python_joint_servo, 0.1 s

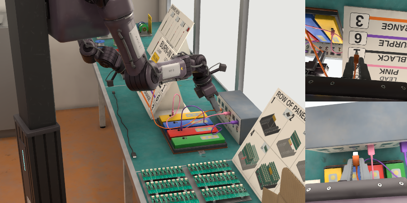R joints 16 3 -36 70 19 -64 35, 567 -87 95, 41 -12 -90, -29 -96 0, 15. L joints 39 55 -115 110 49 -35 -125, 409 151 153, 79 -23 -57, 28 96 0, 11. Torso joints 884. Base. Camera -511 -1534 917, 44 80 -41, 87 -49 -1
right.servo_j([0.283, 0.054, -0.633, 1.223, 0.325, -1.126, 0.615])
right.gripper.move(0.015)
left.servo_j([0.676, 0.952, -2.002, 1.921, 0.846, -0.615, -2.188])
left.gripper.move(0.011)
torso.move(0.884)
base.move(0.000, 0.000, 0.000)

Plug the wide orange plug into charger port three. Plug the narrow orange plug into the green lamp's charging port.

right.servo_j([0.301, 0.044, -0.619, 1.195, 0.309, -1.117, 0.611])
right.gripper.move(0.000)
left.gripper.move(0.000)
